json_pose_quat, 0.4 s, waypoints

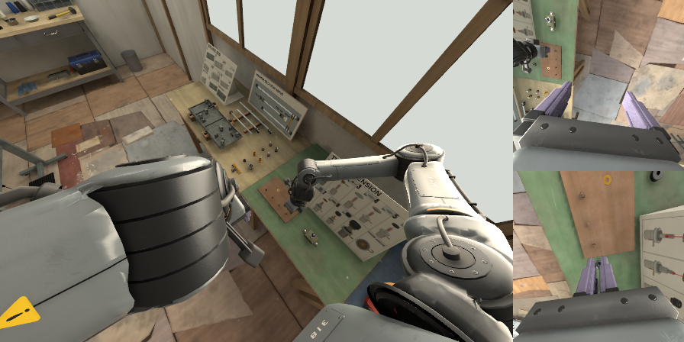R 315 -323 104, 0 0 -100, 0 -100 0, 11. L 319 -31 490, 0 0 -100, 0 100 0, 94. Base. Camera 214 -40 880, 41 -30 -86, -60 -80 0
{"right": {"position": [0.315, -0.323, 0.104], "rotation": [0.002, 1.000, -0.001, 0.002], "gripper": 0.011}, "left": {"position": [0.319, -0.031, 0.490], "rotation": [0.000, 0.000, -1.000, 0.000], "gripper": 0.094}, "base": [0.000, 0.000, 0.000]}

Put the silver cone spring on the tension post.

{"right": {"position": [0.206, -0.331, 0.102], "rotation": [0.001, 1.000, -0.001, 0.000], "gripper": 0.008}}
